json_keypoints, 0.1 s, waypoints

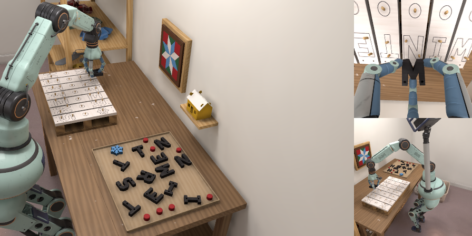R 405 399 139, -1 0 -100, 47 88 -1, 48, tips 0 -32 147, 28 16 147, -27 15 146. Base. Camera -41 -1250 1077, 42 70 -58, 88 -46 9
{"arm": {"points": [405.5, 400.0, 259.3, 388.6, 369.6, 139.5, 420.5, 429.4, 139.0], "thumb": [0.0, -32.3, 146.7], "index": [28.3, 15.9, 146.8], "middle": [-26.9, 15.4, 146.0]}, "base": [0.0, 0.0, 0.000]}

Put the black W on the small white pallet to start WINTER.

{"arm": {"points": [379.2, 480.5, 259.3, 367.0, 456.6, 139.3, 390.3, 504.0, 139.2], "thumb": [0.0, -22.7, 143.9], "index": [17.8, 5.2, 142.8], "middle": [-21.2, 11.8, 144.1]}, "base": [0.0, 0.3, 0.000]}
